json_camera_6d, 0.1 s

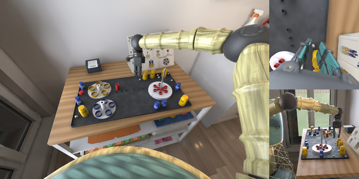R 27 -129 816, 3 71 70, 12 -70 70, 28. Camera 1372, 0 -70 -71
{"arm": {"position": [0.027, -0.129, 0.816], "rotation": [-0.992, -0.068, 0.107, 0.123, -0.702, 0.701], "gripper": 0.028}}

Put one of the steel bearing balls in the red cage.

{"arm": {"position": [0.026, -0.115, 0.829], "rotation": [-0.998, -0.047, 0.049, 0.068, -0.716, 0.695], "gripper": 0.028}}
